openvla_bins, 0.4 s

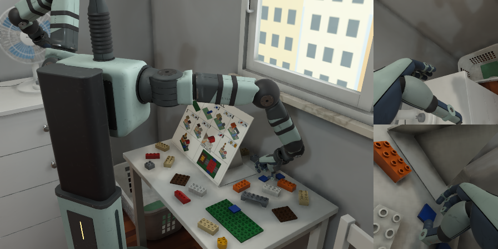R 308 206 1347, -3 88 47, -62 -39 68, 22, tips 13 15 91, 14 64 92, 5 36 62, -8 34 55. L -557 -262 1455, 1 90 43, -41 40 -82, 81, tips 13 10 103, 18 -89 104, 3 -90 105, -11 -90 102. Base. Camera 792, -1 -90 -43

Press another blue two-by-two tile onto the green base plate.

129 140 133 129 127 126 71 128 128 128 128 128 128 128 128 128 128 128 128 128 128 128 128 128 128 255 128 128 128 128 128 128 128 128 128 128 128 128 128 128 128
